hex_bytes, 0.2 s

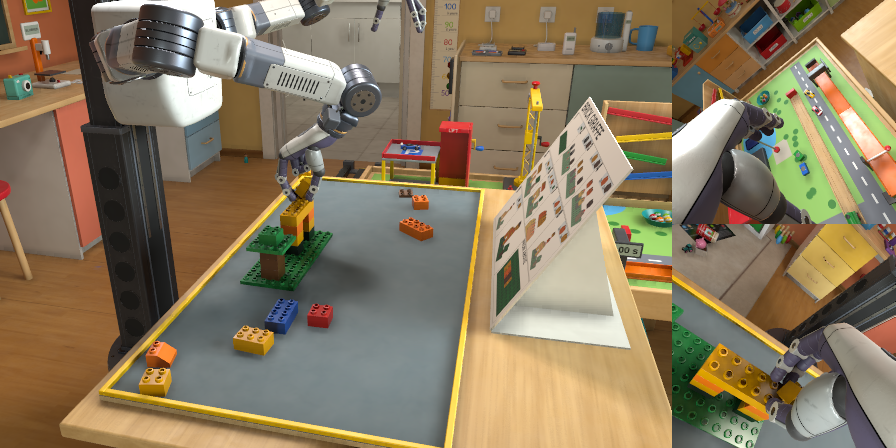R -70 412 1076, 0 100 0, -96 0 27, 16, tips 15 32 123, 23 63 124, 6 64 125, -10 43 56, -22 42 51. L 155 179 1655, 0 100 0, -97 0 25, 96, tips 15 12 123, 21 -106 124, 4 -106 125, -13 -107 122, -28 -104 102. Camera 517, -1 40 91, 100 1 0

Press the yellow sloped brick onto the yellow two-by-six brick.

7FF7FF7F8800800800FFF7F97E38137FE80F80080680C80D800800800800800800800800800800800800000800800800800800800800800800800800800800800800
